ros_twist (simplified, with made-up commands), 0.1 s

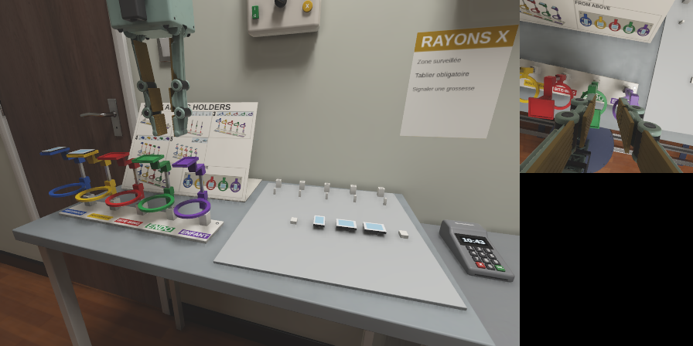R 542 -73 233, 3 1 -100, 8 -100 0, 35. Camera 135 -400 284, 90 30 -31, 31 -95 -1

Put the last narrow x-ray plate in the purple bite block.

twist: {linear: {x: 0.055, y: -0.234, z: -0.068}, angular: {x: 0.02, y: -0.01, z: -0.05}}
gripper: {position: 0.035}
